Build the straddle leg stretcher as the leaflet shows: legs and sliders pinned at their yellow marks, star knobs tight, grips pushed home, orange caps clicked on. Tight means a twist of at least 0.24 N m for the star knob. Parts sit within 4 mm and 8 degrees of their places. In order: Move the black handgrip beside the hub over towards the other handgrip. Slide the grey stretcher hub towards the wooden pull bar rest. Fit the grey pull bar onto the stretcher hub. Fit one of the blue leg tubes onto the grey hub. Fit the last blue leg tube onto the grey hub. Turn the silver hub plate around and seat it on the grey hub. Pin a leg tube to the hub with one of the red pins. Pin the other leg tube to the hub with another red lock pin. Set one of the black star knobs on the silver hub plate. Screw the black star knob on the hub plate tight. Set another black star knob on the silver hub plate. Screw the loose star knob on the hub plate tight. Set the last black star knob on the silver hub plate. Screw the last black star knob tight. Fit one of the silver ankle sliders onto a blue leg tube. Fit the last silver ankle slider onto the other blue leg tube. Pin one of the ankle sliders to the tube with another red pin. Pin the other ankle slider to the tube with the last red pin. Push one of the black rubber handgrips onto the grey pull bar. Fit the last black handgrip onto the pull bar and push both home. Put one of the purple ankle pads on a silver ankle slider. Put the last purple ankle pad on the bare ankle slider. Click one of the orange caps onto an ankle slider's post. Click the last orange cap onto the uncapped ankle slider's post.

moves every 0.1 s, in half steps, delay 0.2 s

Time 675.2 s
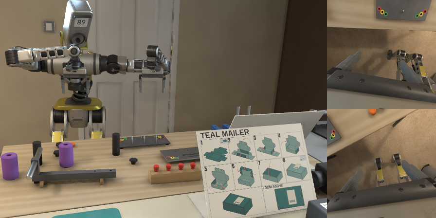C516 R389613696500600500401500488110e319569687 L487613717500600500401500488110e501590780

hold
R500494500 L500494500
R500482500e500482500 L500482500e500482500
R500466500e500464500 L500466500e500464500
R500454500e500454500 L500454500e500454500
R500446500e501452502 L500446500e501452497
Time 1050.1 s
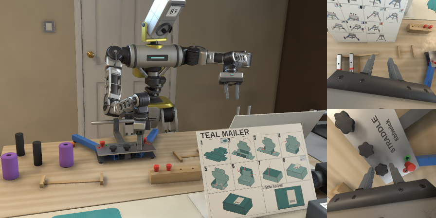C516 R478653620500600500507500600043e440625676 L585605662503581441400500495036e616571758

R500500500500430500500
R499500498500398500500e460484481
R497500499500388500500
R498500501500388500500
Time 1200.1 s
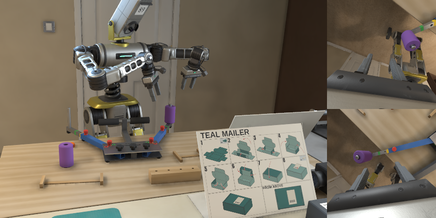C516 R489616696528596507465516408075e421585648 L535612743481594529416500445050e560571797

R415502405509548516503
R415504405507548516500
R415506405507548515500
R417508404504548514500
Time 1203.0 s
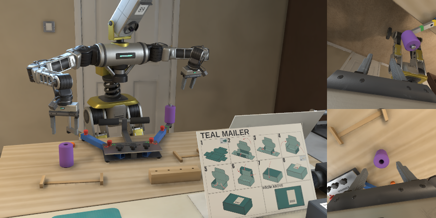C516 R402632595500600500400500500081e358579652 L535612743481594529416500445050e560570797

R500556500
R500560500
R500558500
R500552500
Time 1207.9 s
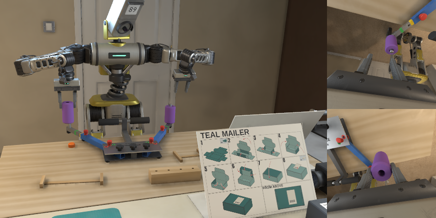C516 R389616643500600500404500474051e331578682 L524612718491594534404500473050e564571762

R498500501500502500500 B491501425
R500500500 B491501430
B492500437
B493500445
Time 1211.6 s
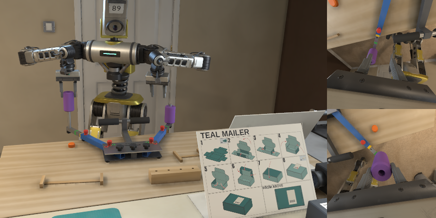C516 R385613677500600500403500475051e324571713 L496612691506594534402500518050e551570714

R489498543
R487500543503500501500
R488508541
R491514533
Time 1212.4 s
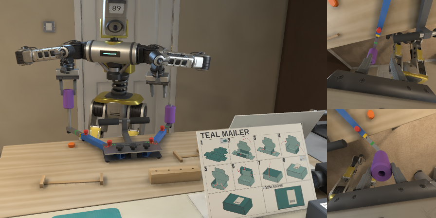C516 R381614690499600500403499475052e317573721 L496612691506594534402500518050e551570714

R499552503503500501509
R497548499
R498526501500500500509
hold
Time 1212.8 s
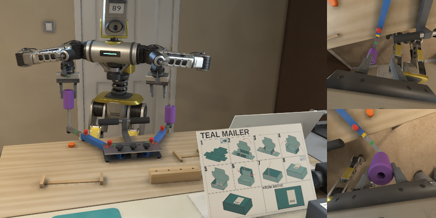C516 R381621691498600501403499475054e317576721 L496612691506594534402500518050e551570714

hold
hold
hold
R499498498
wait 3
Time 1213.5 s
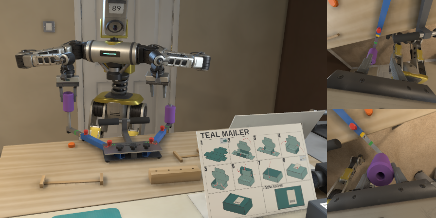C516 R381623690498600501403499475053e317577722 L496612691506594534402500518050e551570714

R500494500
R500486500
R502474499
R500466500
R500462500
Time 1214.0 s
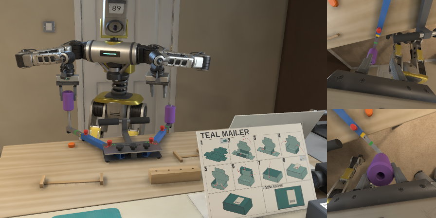C516 R381621690498600500403499475053e317576721 L496612691506594534402500518050e551570714

R500464500
R500472500
R500482500
Re501488497
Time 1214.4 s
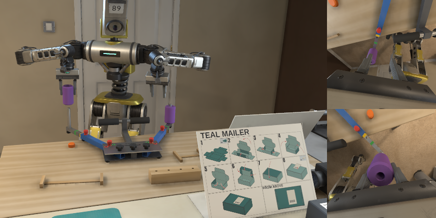C516 R381613690498600500403499475053e318573720 L496612691506594534402500518050e551570714

Le500506500
hold
hold
hold
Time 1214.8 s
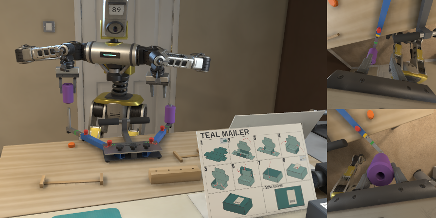C516 R381611690498600500403499475053e318570720 L496612691506594534402500518050e551571713

hold
R503500483
R510502465
R516514440503500501500
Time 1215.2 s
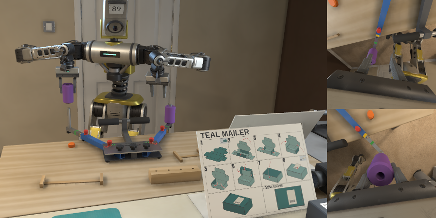C516 R381612690498600500403499475053e317570720 L496612691506594534402500518050e551571713

R518526428
R512528450
R505522482
R500512500
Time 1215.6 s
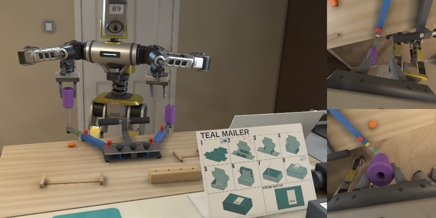C516 R384615678498600502403499475053e324571714 L496612691506594534402500518050e551571713

hold
hold
hold
R500500500
hold
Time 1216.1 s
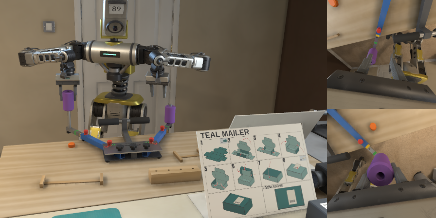C516 R384617677498600502403498475053e324573713 L496612691506594534402500518050e551571713

hold
R498500505
R497498512499500498500
R495498522497500497500
R491498533496500495500
R490498540496498495500
R489500543498500496500
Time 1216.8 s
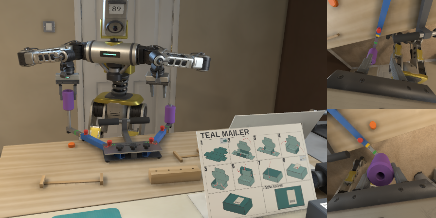C516 R384617680499600500403499475053e321573717 L496612691506594534402500518050e551571713

R490506540499500498500
R491514533
R493516519
R496516506
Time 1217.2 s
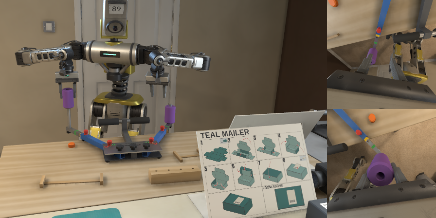C516 R381618688502600498403501475053e317574722 L496612691506594534402500518050e551571713

R500520500
R500528500
R499532498
R499528498
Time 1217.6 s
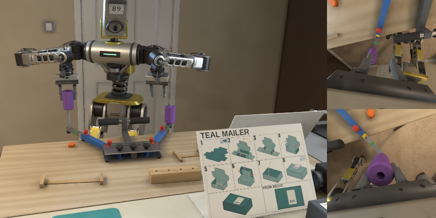C516 R381621691502600498403501474053e315576724 L496612691506594534402500518050e551571713

R500518500
hold
hold
hold
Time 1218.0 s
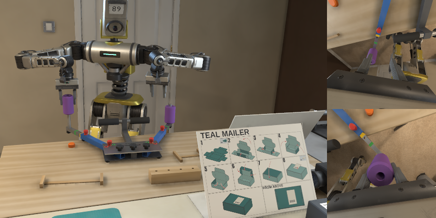C516 R380627691502600498403501474053e315578724 L496612691506594534402500518050e551571713

R500506500
R500516500
R499534498
R499550498
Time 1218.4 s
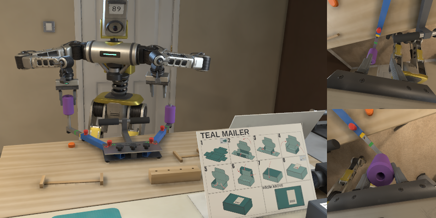C516 R380629691502600498403501474053e315579724 L496612691506594534402500518050e551571713

R502560499
R502564499500500500509
R502564499500500500509
R500556500500500500509
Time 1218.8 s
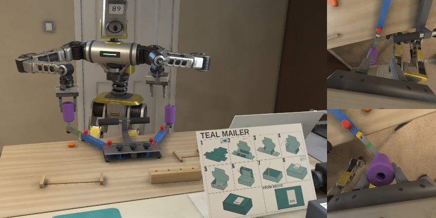C516 R380640690502600497403501474055e316584726 L496612691506594534402500518050e551571713

R499540498501500502509
R499524498501500502509
R499518498
R498508501
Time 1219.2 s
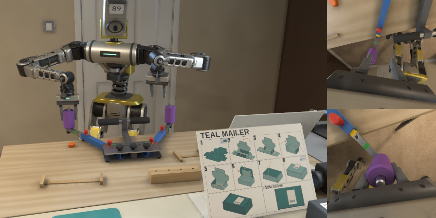C516 R381649690502600497403501474057e317588726 L496612691506594534402500518050e551571713

hold
R498500501502500499497
R498500501502500499496
R499500498500500500509
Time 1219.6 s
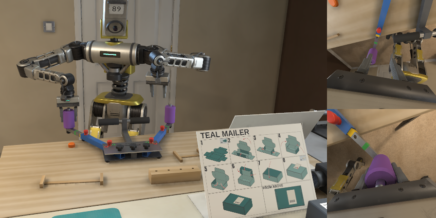C516 R381650690502600498403501474056e317589726 L496612691506594534402500518050e551571713

R499500498500500500497
hold
hold
hold
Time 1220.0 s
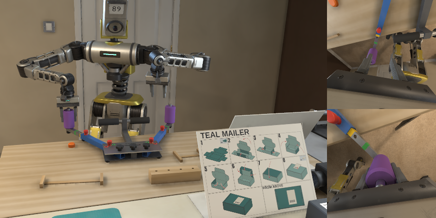C516 R381650690502600498403501474052e317589726 L496612691506594534402500518050e551571713

R498500501500500500523
hold
R500500500
hold
R502498499
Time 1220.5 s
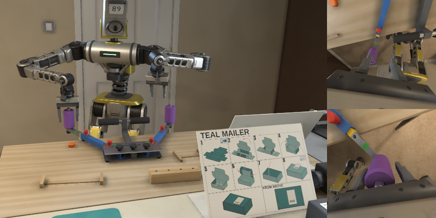C516 R380650690502600498403501474075e317589726 L496612691506594534402500518050e551571713

R500490500
R500478500
R500462500
R500452500e494476496
R500458500e496476495
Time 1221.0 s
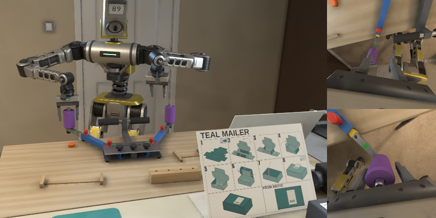C516 R381647690502600498403501474075e316588726 L496612691506594534402500518050e551571713

R501472502500500500500
R500488500
R500496500
hold
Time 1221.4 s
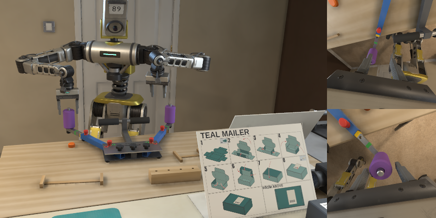C516 R381639690502600498403501474075e316583725 L496612691506594534402500518050e551571713

hold
R505502482500502500500
R511504462500506500493
R521508431500512500500
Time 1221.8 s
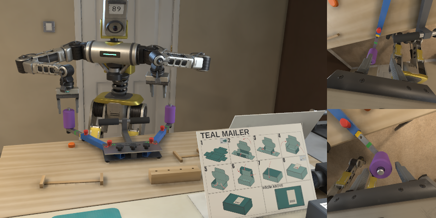C516 R381638689502600498403501475075e316583724 L496612691506594534402500518050e551571713

R529510405501516502478
R534512388501520502500
R536514382501520502496
R537514384501520502500e584496438
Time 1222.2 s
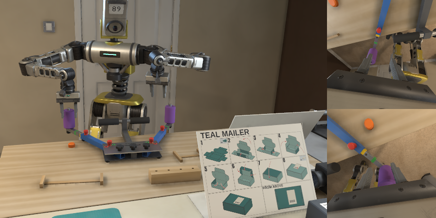C516 R387641670501600499401501486052e328585713 L496612691506594534402500518050e551571713

R535512394501518502500
R525508420498514501500
R514504449498508501500
R506502475
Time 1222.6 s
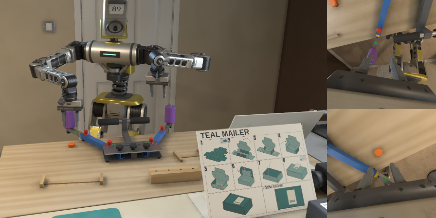C516 R394643650500600501400500498048e342585703 L496612691506594534402500518050e551571713

hold
hold
R500500500
hold
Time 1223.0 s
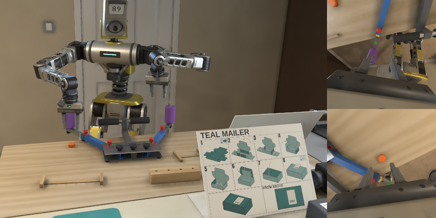C516 R395643646499600500400499500048e348585700 L496612691506594534402500518050e551571713

hold
R500508500
R497518499
R497534499
R498546501499502498500
R498556501
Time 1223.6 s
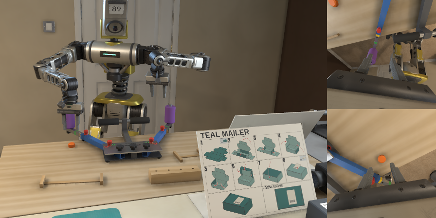C516 R395646645499600500400499500048e349587700 L496612691506594534402500518050e551571713

R498560501
R500560500
R500554500
R500538500500500500500
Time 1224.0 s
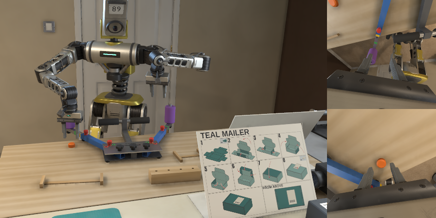C516 R395658646500600500400500501048e350593702 L496612691506594534402500518050e551571713

R500522500
R500510500
R500504500
hold
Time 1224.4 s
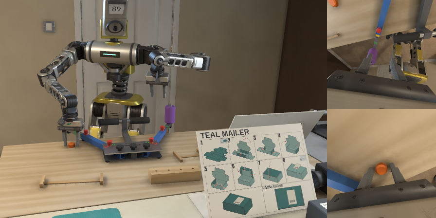C516 R394665646500600500400500501048e352595702 L496612691506594534402500518050e551571713

R500500500500500500460
R500498500500500500460
R500498500500500500467
hold
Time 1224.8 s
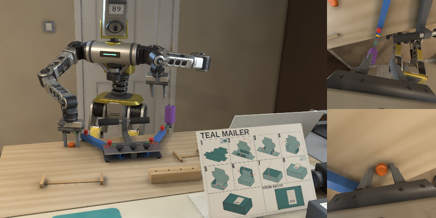C516 R395666646500600500400500501031e352596702 L496612691506594534402500518050e551571713

hold
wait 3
R500492500 L493508485497498499500
R500480500 L485520467495494498500
R500460500e489474494 L471536441490488498500
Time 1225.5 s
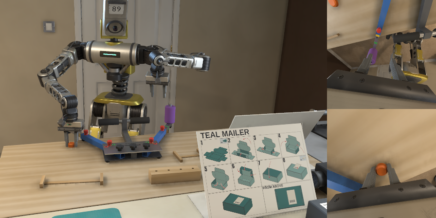C516 R395665646500600500400500501031e352595702 L496612691506594534402500518050e550571713

R500442504500496500500 L460548417486484498493
R493422527500484500500 L455556402482480499500
R487408554502472499500 L451562397482480499492
R485404573503466501500 L451562397481480498500
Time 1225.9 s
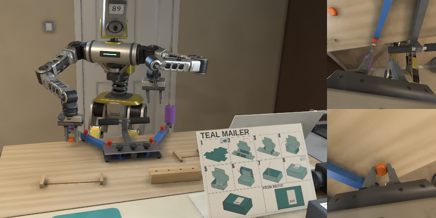C516 R394655647500600499400500498031e346589702 L489621676505596527400503508043e543575702

R482410581503464501500 L450562395479478498495e446522450
R482416585503462501500 L452560394480478500500
R482422590503464501500e444460532 L452558394481478502500
R482440590502466499500 L452558399481480502500
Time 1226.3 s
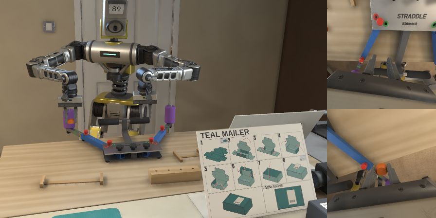C516 R391635662500600499404500473031e332581708 L479634654503599515400504492030e531581690

R483462583502470499500 L457554405481482502500
R488490551503480501500 L468540429486486502500
R496510520 L479526455490490502500
R500514504 L489512476
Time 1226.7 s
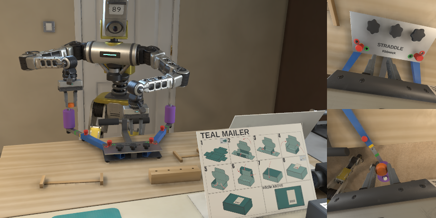C516 R387624678500600499412500453031e324577714 L471645635501600505402502479030e520586684

R500506500
hold
hold
hold
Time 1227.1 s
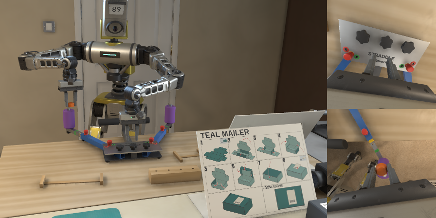C516 R386626681500600500413500450031e323578715 L468649629500600501403500475030e516587682

hold
R498500505 L499504498
R494500511499500498500 L501510497
R487500524 L498518496499500498500
R482500532499500498500 L498524496
